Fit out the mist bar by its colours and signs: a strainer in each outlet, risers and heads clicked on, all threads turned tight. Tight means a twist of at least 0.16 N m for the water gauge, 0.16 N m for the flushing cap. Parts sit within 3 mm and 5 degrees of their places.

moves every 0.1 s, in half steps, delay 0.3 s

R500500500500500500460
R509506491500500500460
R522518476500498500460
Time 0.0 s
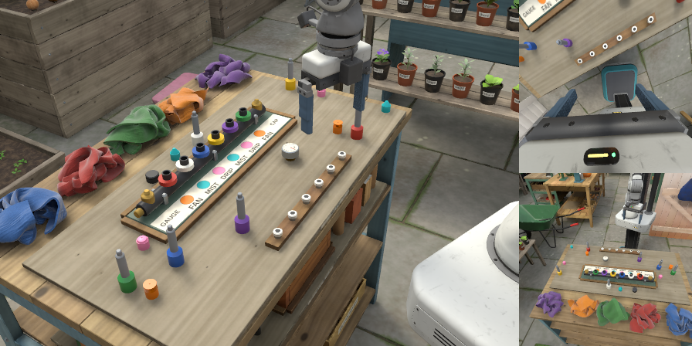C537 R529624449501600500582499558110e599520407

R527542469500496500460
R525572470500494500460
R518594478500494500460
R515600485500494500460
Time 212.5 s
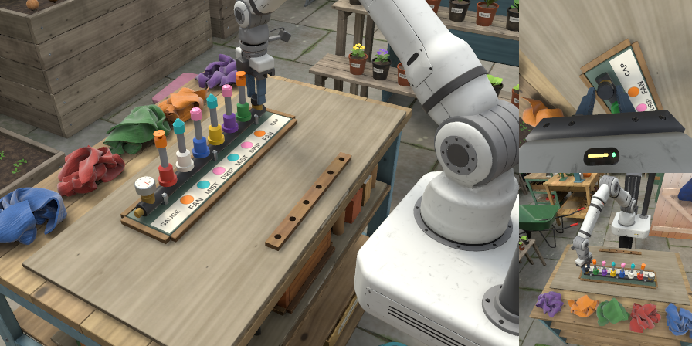C537 R493672552500600499562499421038e537560490

R500500500500402500500
R500500500500402500500
R500500500500416500480
R500498500500484500500
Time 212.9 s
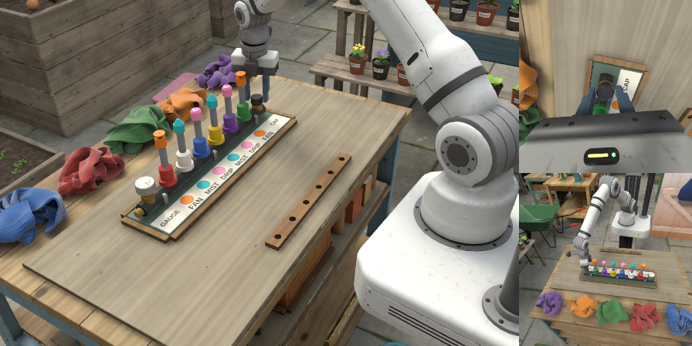C537 R493672553501600500599499483038e537560490

R500498500500558500500
R500498498500592500500
R500498498500596500500
R500498498500596500500
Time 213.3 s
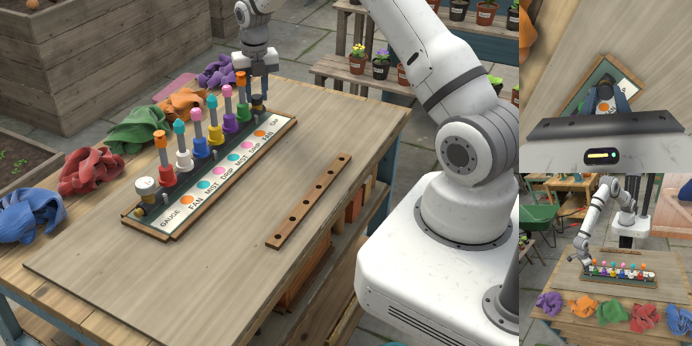C537 R493672553500600500599500515029e537560490

R500498498500598500500
R500498498500598500500
R500498498500596500500
R500498500500596500500
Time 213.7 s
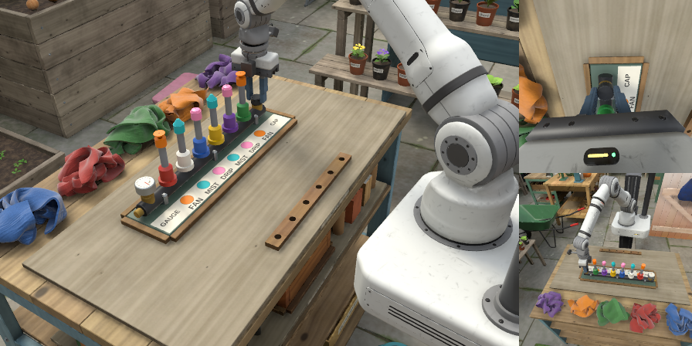C537 R493672553501600500584499446029e537560490

R500498500500584500510
R500498500500518500509
R500498500500444500500
R502500498500408500500
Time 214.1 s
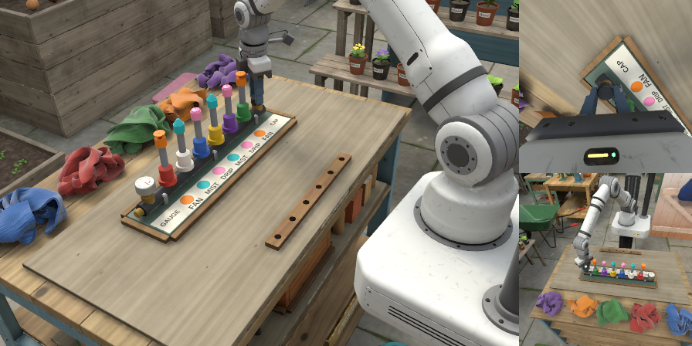C537 R493672553501600500528500404029e537560490

R502500498500402500500
R500500500500404500500
R500500500500404500500
R500500500500404500500
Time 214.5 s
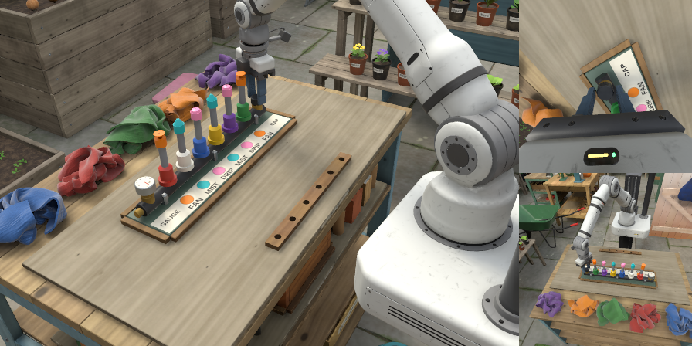C537 R493672552501600500562499422038e537560490

R500498500500404500500
R500498500500402500500
R500500500500416498480
R502500500500484498500
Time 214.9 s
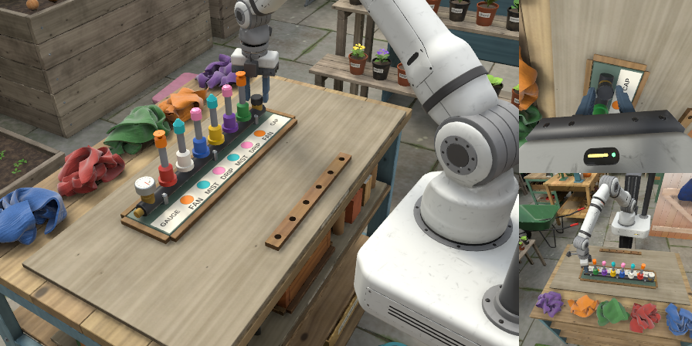C537 R493672552500600500598500483038e537560490

R500500500500556500500
R500500500500590500500
R500500500500598500500
R500498500500598500500
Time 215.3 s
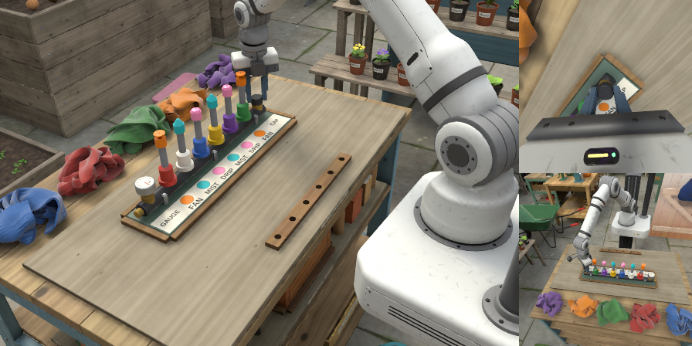C537 R493672553501600500599499515029e537560490

R500498500500598502500
R500498500500596500500
R500498500500596500500
R500498500500598500500
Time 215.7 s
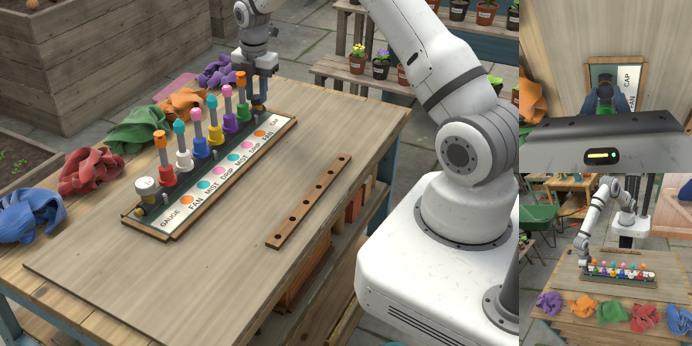C537 R493672553501600499584499445029e537560490

R500498500500584500510
R500498500502516500509
R500498500500444500500
R502500498500410500500
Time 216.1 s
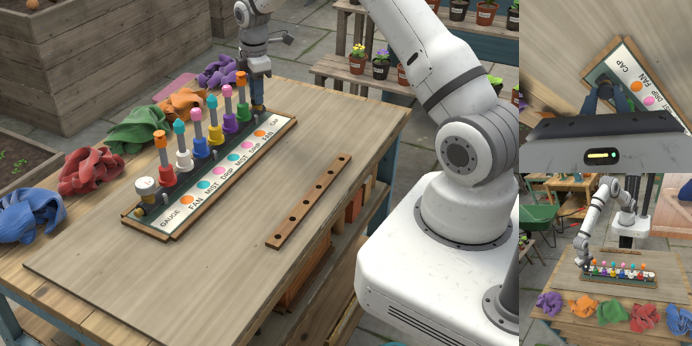C537 R493672553501600499527499404029e537560490

R502500500500402500500
R500500500500402500500
R500500500500404500500
R500500500500404500500
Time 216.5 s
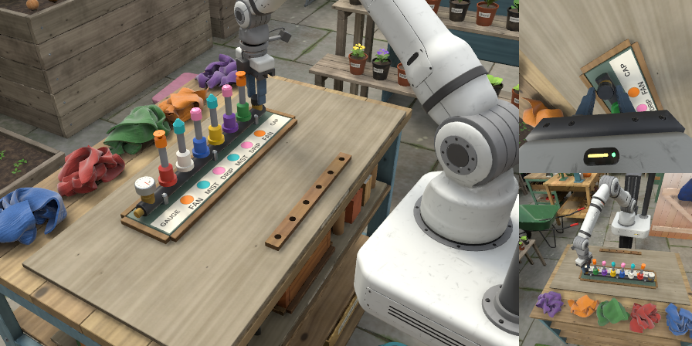C537 R493672553501600500562500422038e537560490

R500498498500404500500
R500500498500402500500
R500500500500416498480
R502500500500484498500
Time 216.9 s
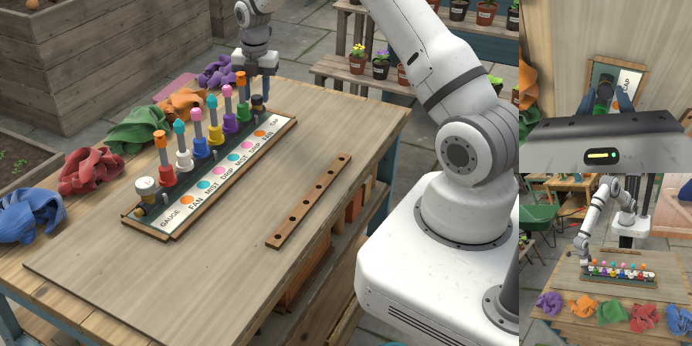C537 R493672553500600500598500483038e537560490

R500500500500556500500
R500500500500590500500
R500498500500598500500
R500498500500598502500
